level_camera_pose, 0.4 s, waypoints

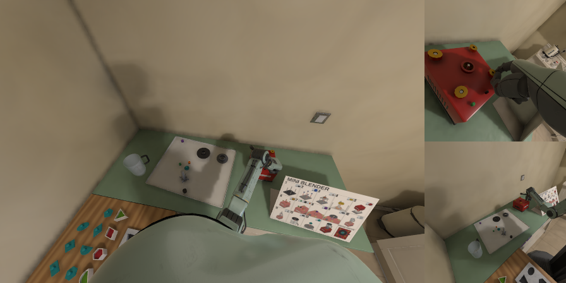R 350 809 449, -1 100 0, 98 1 21, 0, tips 42 93 114, 38 135 144, 7 48 77, -13 45 71. Base. Head -29 49. Camera 952, 0 76 65, 100 0 0
R587702362499600500598501521000t500500500i500500500m500500500r500500500 B500500500 E500500

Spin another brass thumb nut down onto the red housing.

R581702368500600500598500521000i499497501
